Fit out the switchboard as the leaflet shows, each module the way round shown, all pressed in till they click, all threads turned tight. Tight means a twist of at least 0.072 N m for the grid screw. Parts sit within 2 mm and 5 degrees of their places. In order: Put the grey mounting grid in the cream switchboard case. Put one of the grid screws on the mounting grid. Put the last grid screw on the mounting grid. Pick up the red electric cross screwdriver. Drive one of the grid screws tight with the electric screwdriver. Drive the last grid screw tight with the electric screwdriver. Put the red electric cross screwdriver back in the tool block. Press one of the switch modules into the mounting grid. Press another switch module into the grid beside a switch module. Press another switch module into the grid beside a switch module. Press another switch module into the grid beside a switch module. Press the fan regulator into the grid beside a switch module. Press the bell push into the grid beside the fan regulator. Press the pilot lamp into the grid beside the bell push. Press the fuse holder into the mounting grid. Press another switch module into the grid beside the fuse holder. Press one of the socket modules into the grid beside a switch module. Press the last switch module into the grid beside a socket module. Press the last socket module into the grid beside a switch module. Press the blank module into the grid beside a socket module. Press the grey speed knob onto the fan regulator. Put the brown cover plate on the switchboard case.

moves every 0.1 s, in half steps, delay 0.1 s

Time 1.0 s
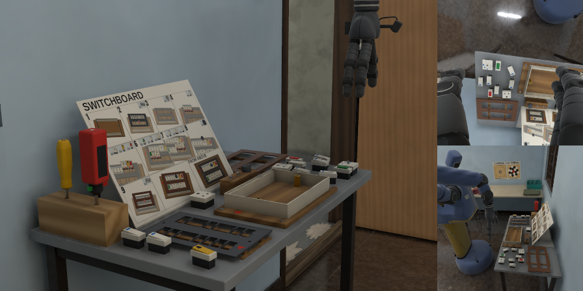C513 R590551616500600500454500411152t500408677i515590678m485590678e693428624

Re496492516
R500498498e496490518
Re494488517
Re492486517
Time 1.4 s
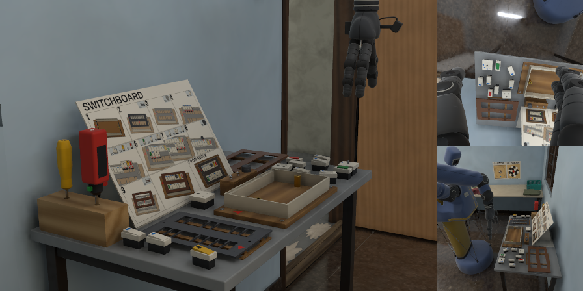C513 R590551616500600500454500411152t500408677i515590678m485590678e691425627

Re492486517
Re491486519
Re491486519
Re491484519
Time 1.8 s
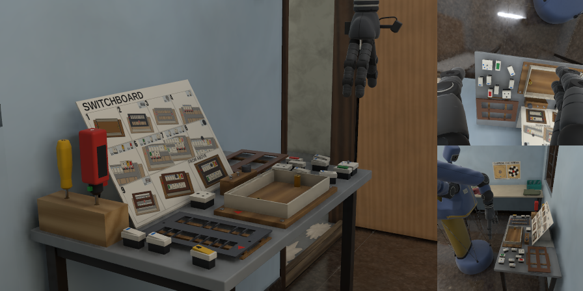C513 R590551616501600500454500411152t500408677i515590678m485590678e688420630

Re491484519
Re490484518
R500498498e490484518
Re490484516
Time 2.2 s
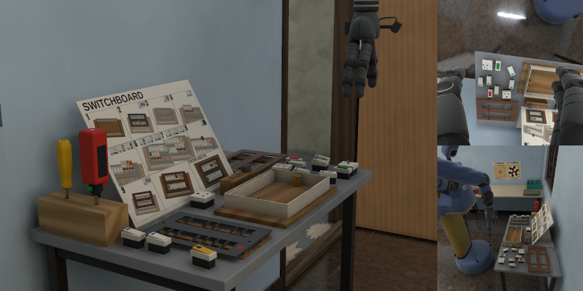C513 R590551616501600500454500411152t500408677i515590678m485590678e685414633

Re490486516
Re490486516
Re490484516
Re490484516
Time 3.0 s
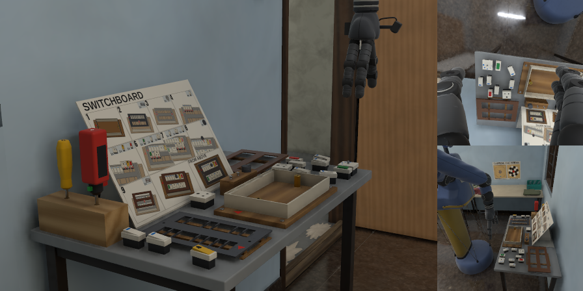C513 R590551616500600500454500411152t500408677i515590678m485590678e677404639

R503496497e489486514
Re487484513
Re487486513
Re491490510
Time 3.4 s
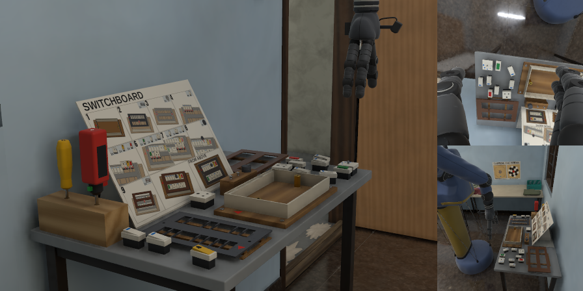C513 R590551616501600500454500411152t500408677i515590678m485590678e672399641

Re494492509
Re494494507
Re496494507
Re496498507
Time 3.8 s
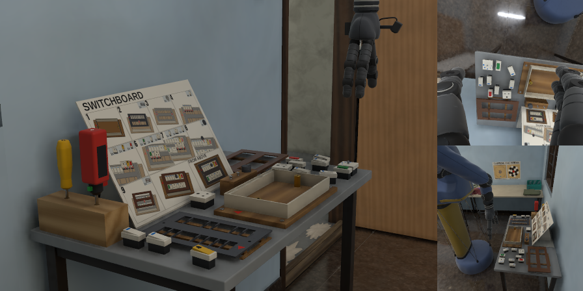C513 R590551616500600500454500411152t500408677i515590678m485590678e669396643

hold
Re499498504
hold
Re501500504
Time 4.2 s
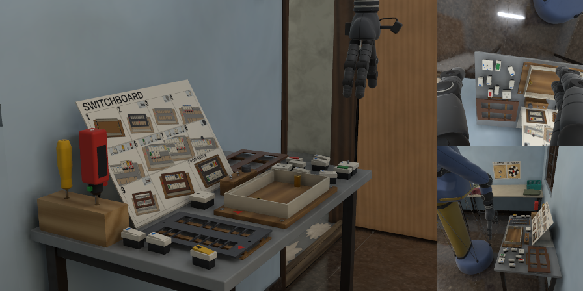C513 R590551616500600500454500411152t500408677i515590678m485590678e667394644

hold
hold
hold
hold
hold
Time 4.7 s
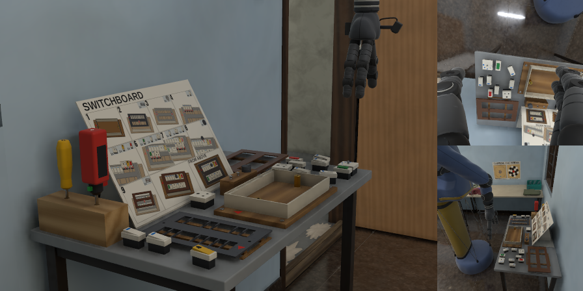C513 R590551616500600500454500411152t500408677i515590678m485590678e667394644

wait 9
Re511516505
Re522532509
Re528540511
Re526540510
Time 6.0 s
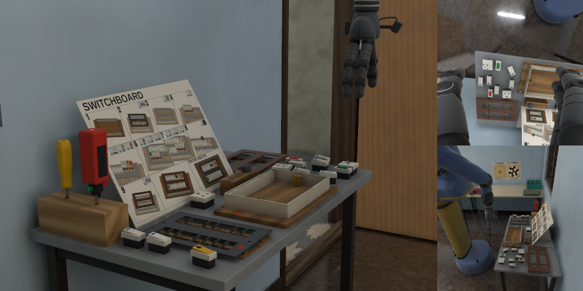C513 R590551616500600500454500411152t500408677i515590678m485590678e669396645

R507500497e525534508
R524508504e532522504
R547520511
R572534517
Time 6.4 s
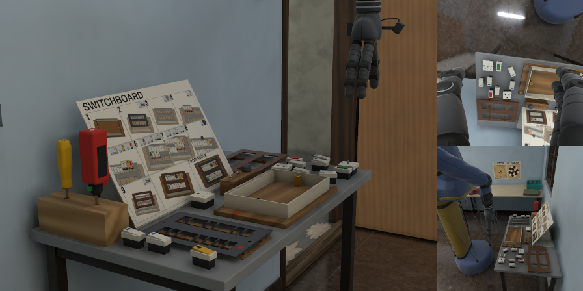C513 R593552617500600500454500411152t500408677i515590678m485590678e674402647

R584540520
R562528515
R535516506
R524510504
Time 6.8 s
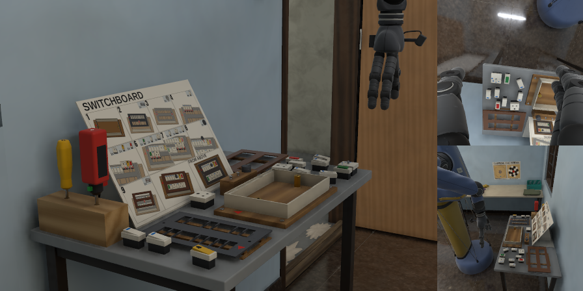C513 R606559621500600499454499411152t500408677i515590678m485590678e695415646

R524508504
R526510504e551552492
R528510505e552562490
R528510505e548548489
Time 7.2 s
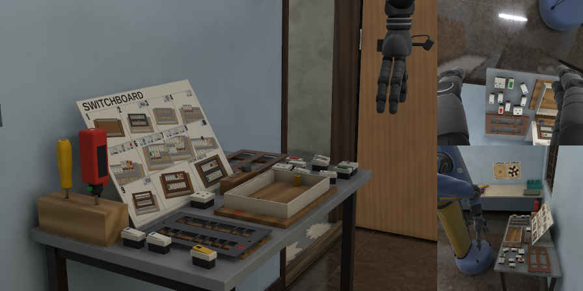C513 R612562622500600500455500411152t500408677i515590678m485590678e704422645

R528514505e529522490
R532520504502496499500
R536524504502494499500
R536524502500492500500
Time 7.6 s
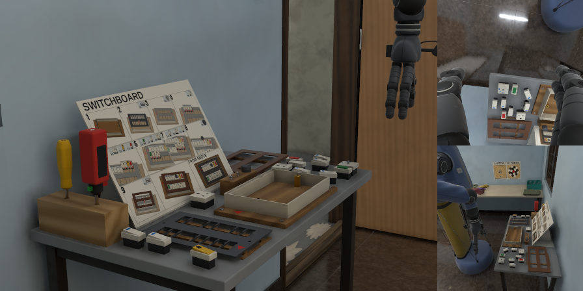C513 R619567624500600500456500410152t500408677i515590678m485590678e710427643

R524528493500484500500
R508530483500474500500
R491524475500472500500
R481510477500478500500
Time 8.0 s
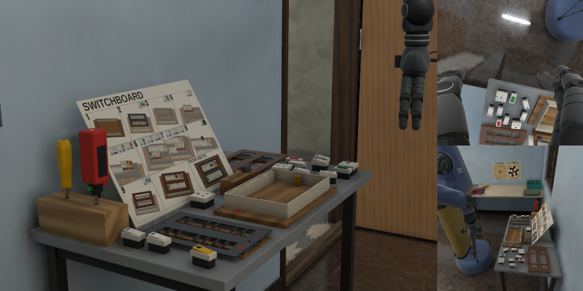C513 R624573623500600500467500406152t500408677i515590678m485590678e711426642

R478504478500482500500
R478504480500484500500e531634483
R476506480502484500500e524642479
R474506479502482499500e508626483
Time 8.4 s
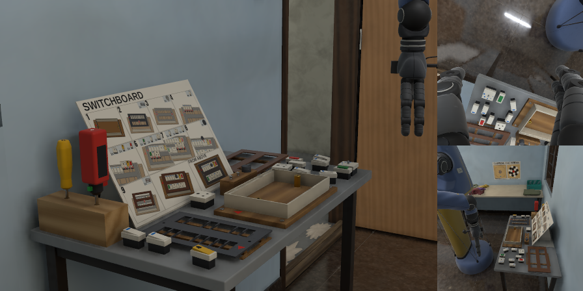C513 R620576619500600499482499402152t500408677i515590678m485590678e717449641

R476504478500482498500e493602486
R474502479500484498500e486580490
R474504479502484499500e476554498
R472502479502484500500e474524506
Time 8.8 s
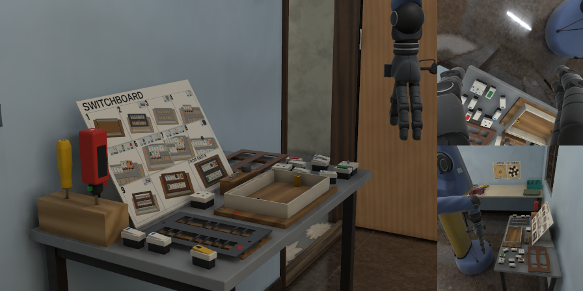C513 R614577615500600499496499400152t500408677i515590678m485590678e716471638

R474500479500484500500e473506510
R476500480500484500500e471500512
R474502479500484500500e470496513
R474502479500484500500e470494513
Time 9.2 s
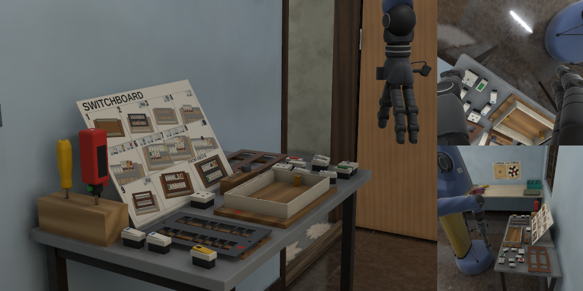C513 R608578611500600500508500400152t500408677i515590678m485590678e709476640

R474502479500484500500e469498511
R472502479500484500500e471500512
R473502477500482500500e466496513
R473502477500482500500e466496513
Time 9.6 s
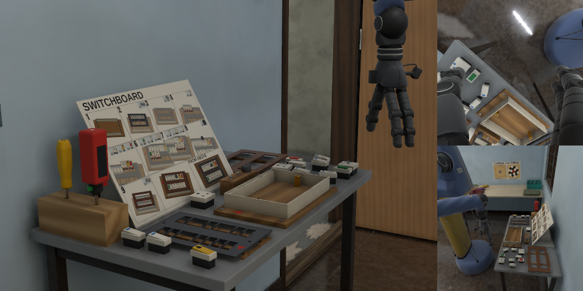C513 R603579608500600500519500402152t500408677i515590678m485590678e701477642

R473502477500482500500e467498511
R471502477500482500500e465500510
R463502473500478500500e454500512
R458504469500474500500e448502512
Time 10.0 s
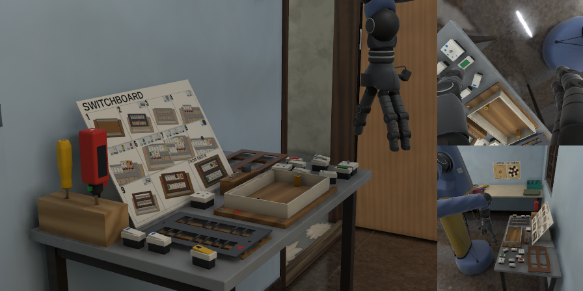C513 R596580603500600500534500406152t500408677i515590678m485590678e692478645

R454504469500472500500e444504511
R453504464498470500500e440506508
R444506458500466500500e426506509
R433508451500460500500e410508507
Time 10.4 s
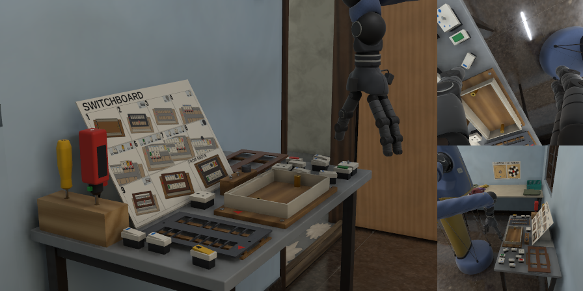C513 R588582598501600500551500414152t500408677i515590678m485590678e678480647

R424510447500454500500e398508505
R419510442500448500500e391506501
R416510439500446500500e382498497
R416510439500448500500e378480496
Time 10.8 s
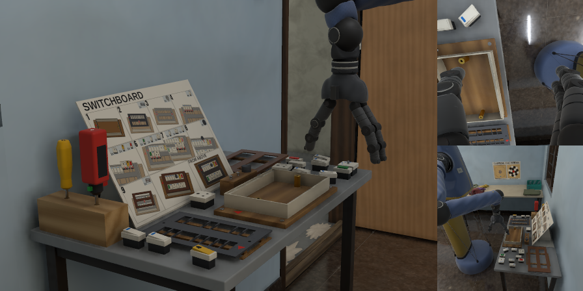C513 R570585586501600500579499439152t500408677i515590678m485590678e654482647

R414510438500446502500e371466490
R412510436500444502500e368454485
R410510436500444500500e361444477
R410510436500444500500e359434469
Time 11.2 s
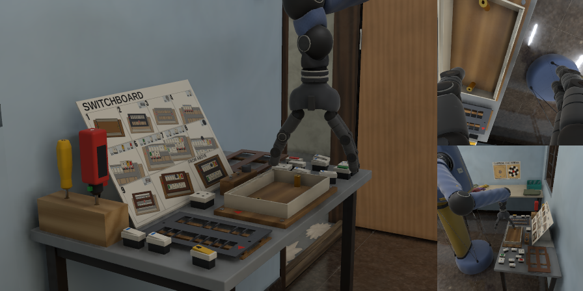C513 R551588573501600500597499476152t500408677i515590678m485590678e624475645

R410512438498444500500e371444461
R410510438498444501500e388472453
R412510436500444502500
R414512438500444502500
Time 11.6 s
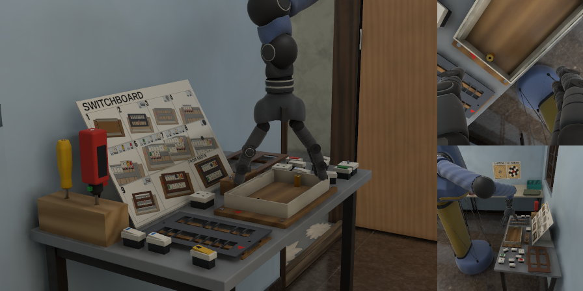C513 R531591559502600500598498519152t500408677i515590678m485590678e593464635

R410512436500444502500
R410512436500444502500
R412512436500444502500e415500433
R416510439500448502500
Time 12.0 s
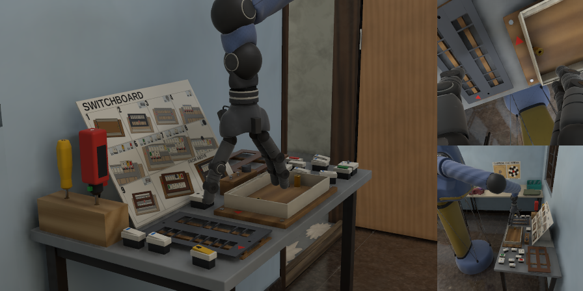C513 R512595546501600501581498559152t500408677i515590678m485590678e573466621

R425508445500452502500
R444508458500464502500
R465504473500478502500
R486498489500490502500
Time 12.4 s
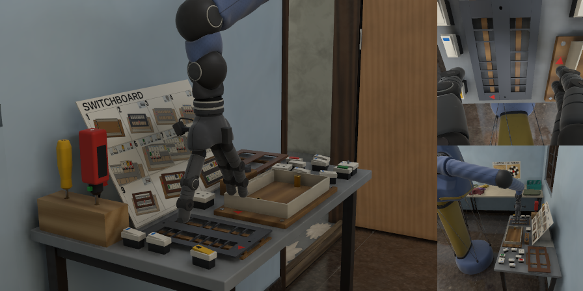C513 R495597535502600501555498583152t500408677i515590678m485590678e558465608

hold
hold
R501498496
hold
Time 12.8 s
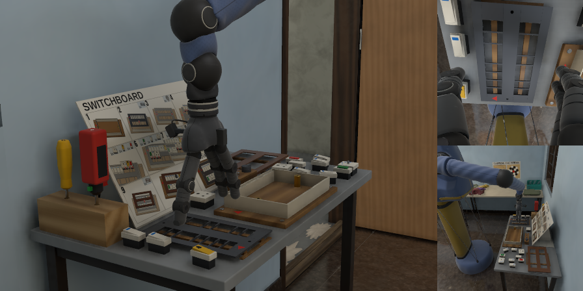C513 R494597534501600501552499586152t500408677i515590678m485590678e557465606

hold
R501496496
hold
hold
hold
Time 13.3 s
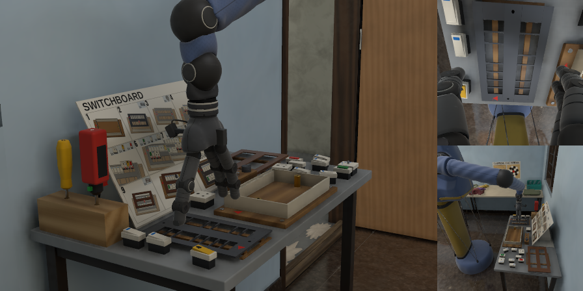C513 R494597533501600501552499586152t500408677i515590678m485590678e556465606

R496518499
R492538500
R494552501
R498552500
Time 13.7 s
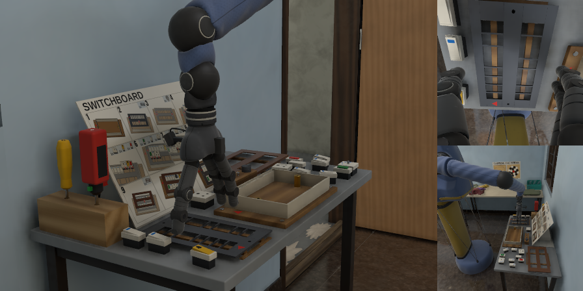C513 R492603534501600501552499586152t500408677i515590678m485590678e556468605

R502542499
R502528499
R500512498
hold
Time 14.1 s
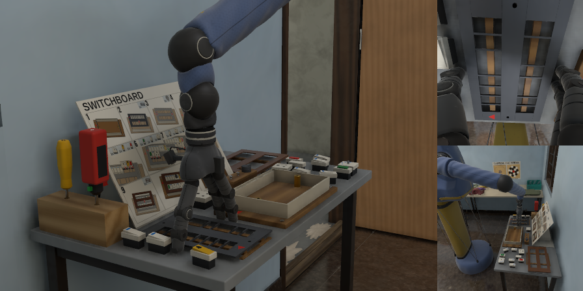C513 R492611534501600501552499586152t500408677i515590678m485590678e556474603

hold
Rt500504500i500496500m500496500
Rt500510500i500492500m500492500
Rt500507503i500495502m500495502
Rt500513504i500491503m500491503
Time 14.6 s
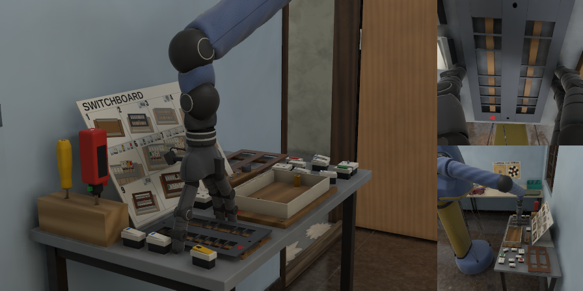C513 R492612534501600501552499586152t500412677i515586678m485586678e556474603

R500494498t500516505i500487504m500487504
R502482499
R504466501502502500500
R510450511502510500500i500489503
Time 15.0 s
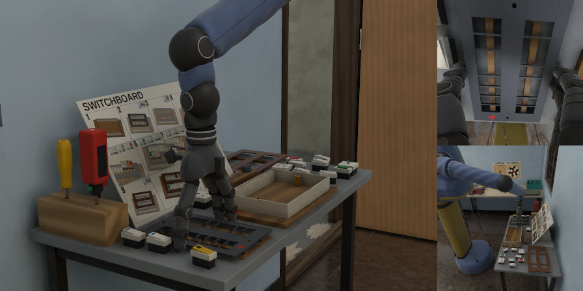C513 R492610534501600501552499586147t500415678i515584679m485584679e556473603

R521446524500522500500m500489503
R539454542500538498500
R550468559500552498500e555488556
R556474569500558498500
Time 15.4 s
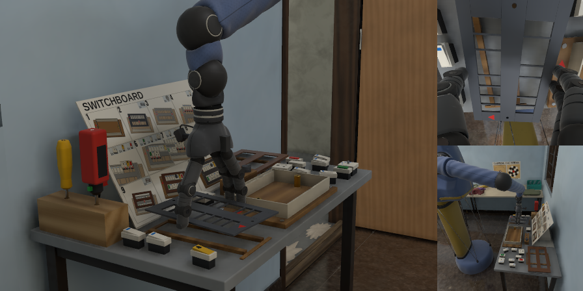C513 R497600539500600501566499575147t500414678i515584679m485584679e562468611

R558474569500562500500
R560472570500562500500
R560472570500560498500
R560474570500562498500
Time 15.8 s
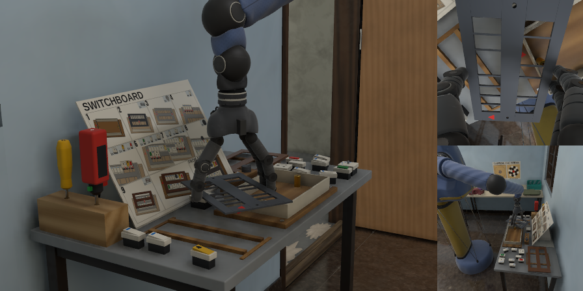C513 R509595555500600500592500538147t500415678i515584679m485584679e578467625

R558474569500562498500
R560474570500560498500e582488546
R560474570500560498500e584482545
R558474567500560498500
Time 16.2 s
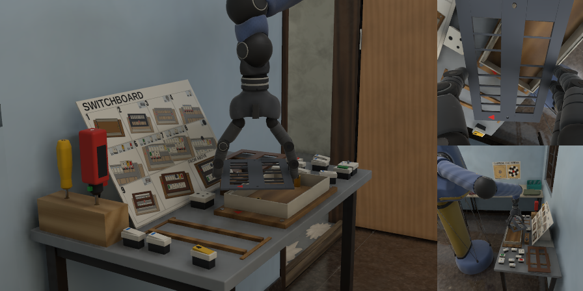C513 R522590571501600500600499492147t500415678i515584679m485584679e597465637

R553476562500556498500
R540480547500542500500
R528486531500528500500
R513492513500514498500
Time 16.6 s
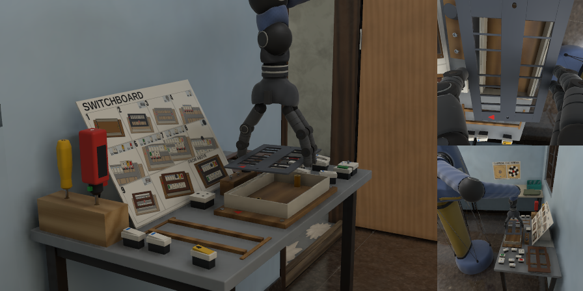C513 R533586583501600500590499456147t500415678i515584679m485584679e614462644

R505496503
hold
hold
hold
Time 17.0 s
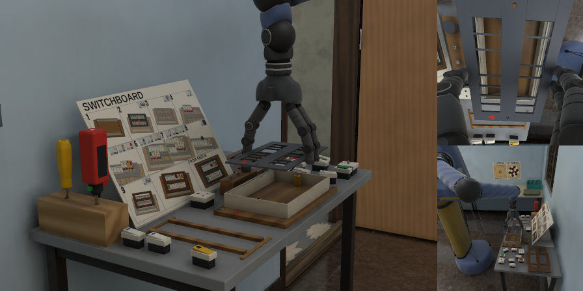C513 R535585586501600499585499447147t500415678i515584679m485584679e617462645

hold
R503518497502500500500
R503542497501500502500
R503554497
R500552498
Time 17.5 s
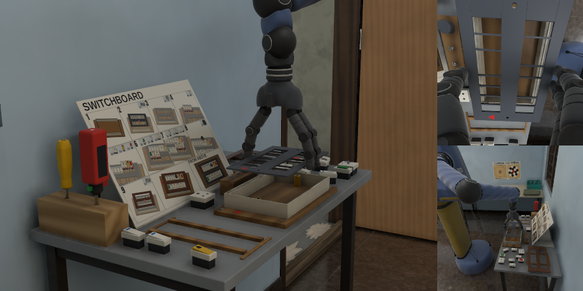C513 R536589586501600500585499448147t500415678i515584679m485584679e616465645

R503544497e497520495
R501528496
R500512498
hold
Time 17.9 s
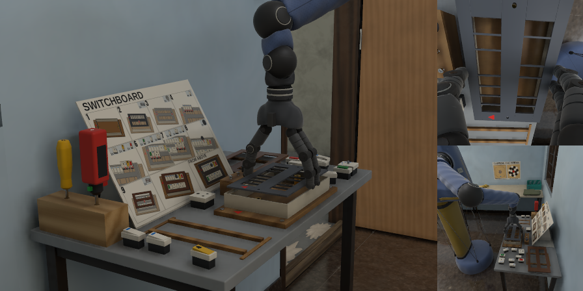C513 R536599586500600500585499448147t500415678i515584679m485584679e615469643

hold
hold
R501498496
R501500496
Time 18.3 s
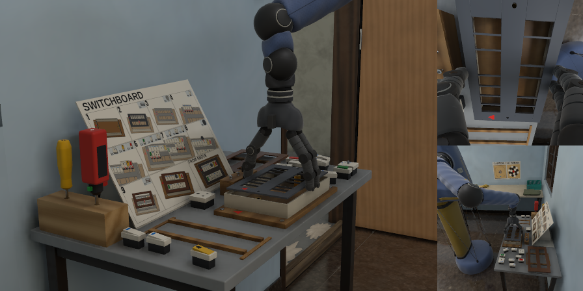C513 R536600586500600500585500448147t500415678i515584679m485584679e615470643

R501502496
hold
R500498498
R500498498
hold
